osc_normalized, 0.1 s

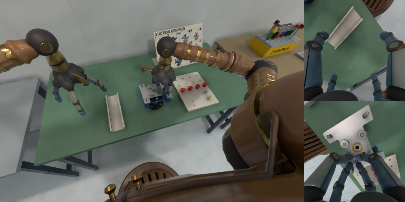R 530 -251 170, 0 0 -100, 25 -97 0, 19, tips 0 -19 179, 19 0 179, 0 20 179, -19 0 179. L 593 168 245, 0 0 -100, -100 6 0, 195, tips 0 110 179, 110 0 179, 0 -110 179, -109 0 179. Camera 102 -25 770, 52 -20 -83, -35 -94 0

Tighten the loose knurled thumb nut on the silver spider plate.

[0.000, 0.000, 0.000, 0.004, 0.006, -0.034, 0.96, 0.000, 0.000, 0.000, 0.000, 0.000, 0.000, 0.000, 0.000, 0.000, 0.000, 0.000, 0.000, 0.000, 0.000, 0.000, 0.000, 0.000, 0.000, -1.00, 0.000, 0.000, 0.000, 0.000, 0.000, 0.000, 0.000, 0.000, 0.000, 0.000, 0.000, 0.000]
